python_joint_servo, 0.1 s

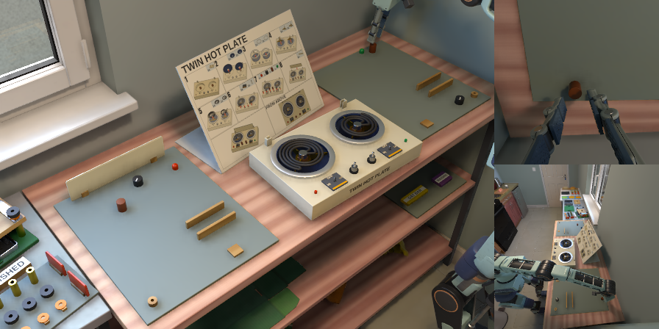R joints 17 76 0 29 5 67 -33, 751 -192 79, 17 4 -99, -25 97 0, 37. Torso joints 439. Base. Camera -356 1274 1085, 58 -47 -67, -64 -77 -1
arm.servo_j([0.293, 1.322, 0.000, 0.502, 0.093, 1.171, -0.571])
arm.gripper.move(0.037)
torso.move(0.439)
base.move(0.000, 0.000, 0.000)

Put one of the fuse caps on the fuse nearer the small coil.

arm.servo_j([0.293, 1.350, 0.002, 0.512, 0.094, 1.131, -0.574])
